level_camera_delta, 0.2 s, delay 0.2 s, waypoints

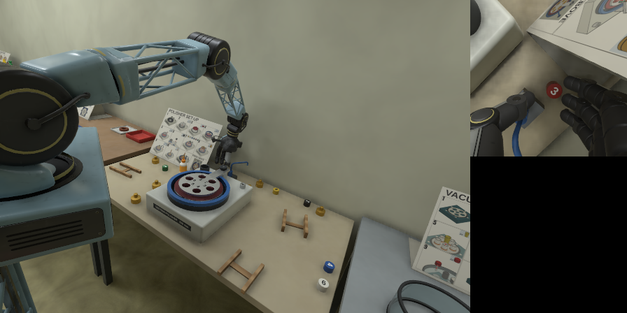R 8 565 1134, -16 99 6, -16 -8 98, 42, tips 0 -34 175, 30 31 178, 0 31 178, -30 32 178. Base. Camera 630, 5 41 91, 99 -13 0

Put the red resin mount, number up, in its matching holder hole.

R495524511500500500501t500500500i500500500m500501500r500500500 B500500500
